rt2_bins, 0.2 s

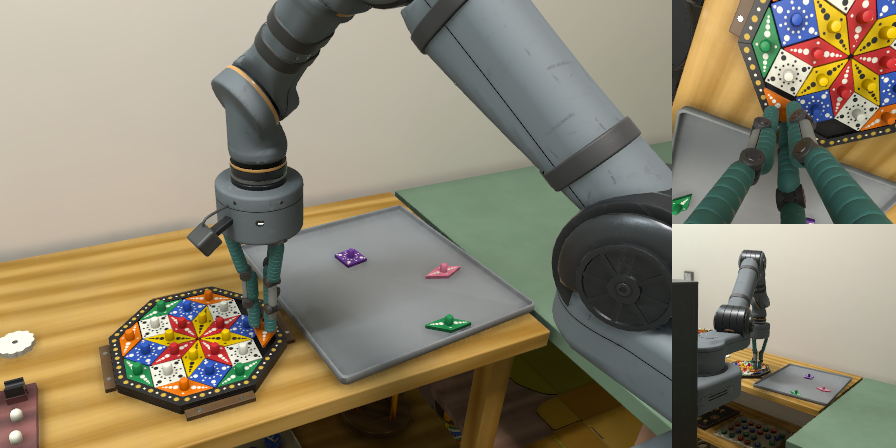R 576 191 50, 0 0 -100, 31 95 0, 11. Base. Camera -10 365 535, 79 -37 -49, -41 -91 3

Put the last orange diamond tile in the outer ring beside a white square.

0 128 129 124 128 128 129 239 128 128 128
